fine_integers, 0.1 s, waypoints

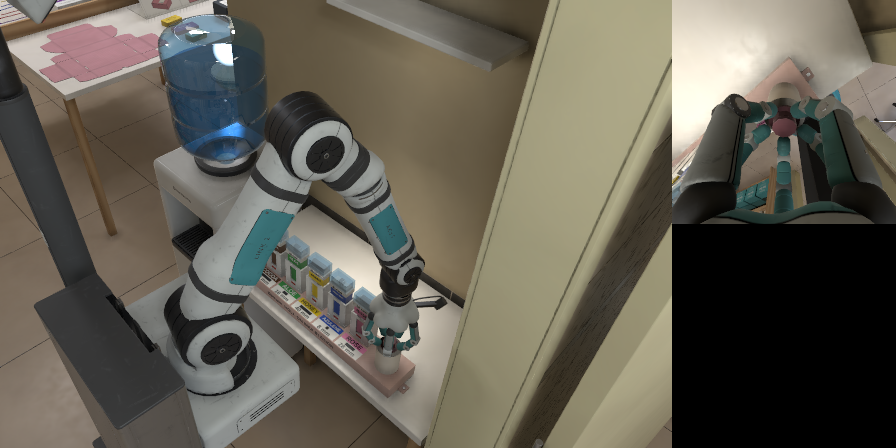R 438 -88 130, 0 0 -100, -100 1 0, 37, tips 0 -27 146, 25 -8 146, 15 22 146, -16 21 146, -25 -8 146. Base. Camera -191 -551 1185, 51 53 -68, 74 -68 3
43771,-8754,13045,-22049,22360,-9,3707,0,-2685,14592,2489,-778,14586,1546,2170,14638,-1554,2099,14586,-2460,-793,14574,0,0,0

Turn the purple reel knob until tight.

43810,-8817,13775,-21704,22003,595,3974,0,-2721,14709,2589,-878,14686,1678,2242,14663,-1674,2253,14615,-2647,-824,14686,37,7,0
